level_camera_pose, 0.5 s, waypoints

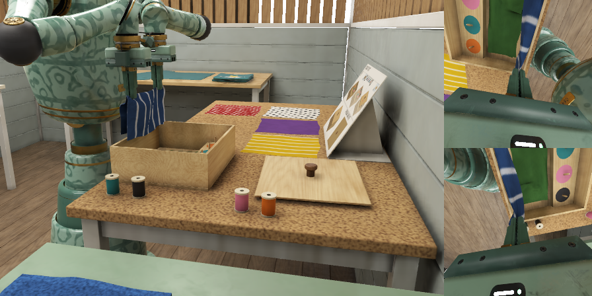R -244 173 1077, 1 100 0, 97 -1 -24, 2. L -199 173 1248, 1 100 1, -97 0 25, 2. Base. Camera 1202, 0 29 96, 100 0 0
R439543519501600500597499476002 L450543562501600501403500525002 B500500500

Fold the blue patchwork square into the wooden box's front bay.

R438558519501600500597499476002 L450558562501600500403501525001
